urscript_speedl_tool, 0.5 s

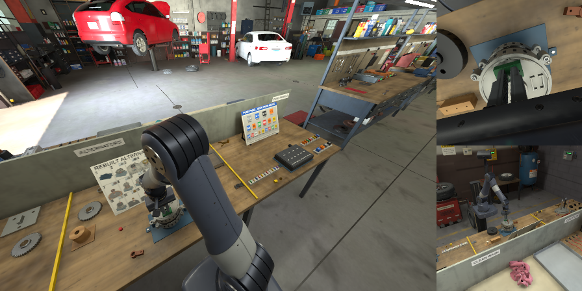R -242 656 335, 0 100 0, -86 0 -52, 8. Base. Camera 821, 0 63 78, 100 0 0

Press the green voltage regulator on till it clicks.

speedl(in_tool([0.000, 0.000, 0.007, 0.00, 0.00, 0.00]), a=5)
rq_move(255)
set_base([0.000, 0.000, 0.000])
